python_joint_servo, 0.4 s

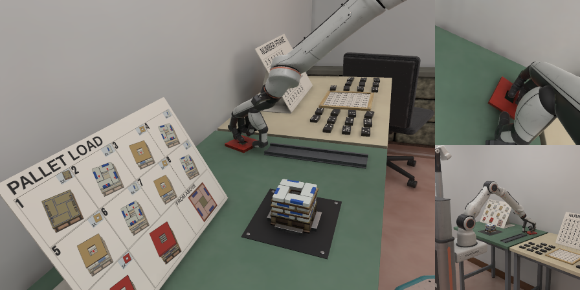R joints 3 38 92 -43 21 46, 782 -65 7, 0 0 -100, 93 -37 0, 23, tips 24 35 155, 24 97 156, 9 62 105, -14 57 93, -31 55 85. Torso joints 479. Base. Camera 419 871 483, 41 -81 -42, -90 -42 -9
arm.servo_j([0.060, 0.667, 1.602, -0.757, 0.358, 0.811])
arm.gripper.move(0.023)
arm.move_thumb(0.024, 0.035, 0.155)
arm.move_index(0.024, 0.097, 0.156)
arm.move_middle(0.009, 0.062, 0.105)
arm.move_ring(-0.014, 0.057, 0.093)
arm.move_little(-0.031, 0.055, 0.085)
torso.move(0.479)
base.move(0.000, 0.000, 0.000)

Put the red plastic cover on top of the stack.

arm.servo_j([0.060, 0.673, 1.603, -0.767, 0.353, 0.825])
arm.move_little(-0.030, 0.056, 0.084)
